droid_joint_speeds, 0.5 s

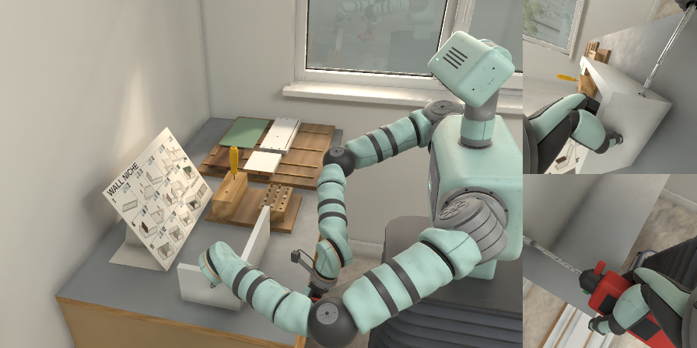R joints 84 -4 -91 78 81 -80 -124, 373 213 41, 36 70 -62, -6 -65 -76, 19, tips 14 7 104, 18 42 100, 4 35 91. L joints 54 46 -46 73 110 -64 -61, 597 181 86, 39 -1 -92, 3 100 0, 11, tips 11 -25 104, 18 -48 105, 5 -48 106. Torso joints 273. Base. Camera 268 936 912, 22 -82 -52, -97 -25 -2

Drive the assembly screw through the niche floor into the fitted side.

[0.00, 0.00, 0.01, -0.03, 0.00, 0.01, -0.03, 0.94, 0.000, 0.000, 0.000, 0.000, 0.000, 0.000, 0.000, 0.000, 0.000, 0.00, 0.00, 0.00, -0.01, 0.00, 0.00, 0.00, 1.00, 0.000, 0.000, 0.000, 0.000, 0.000, 0.000, 0.000, 0.000, 0.000, 0.000, 0.000, 0.000, 0.000]
